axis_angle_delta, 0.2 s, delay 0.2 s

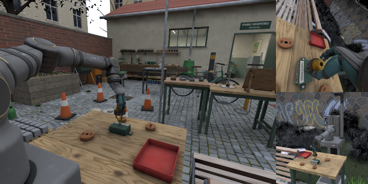R 524 6 134, 1 1 -100, -67 -74 -1, 47, tips 13 9 104, 18 69 105, 3 69 105. Base. Camera -1 -298 361, 90 36 -25, 38 -92 2

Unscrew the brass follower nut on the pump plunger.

position: -0.2 0.0 0.1; rotation: 0.00 0.01 -1.00 36.9; gripper: 4.7; thumb: 0.0 0.0 0.0; index: 0.0 0.0 0.0; middle: 0.0 0.0 0.0
base: 0.0 0.0 0.0
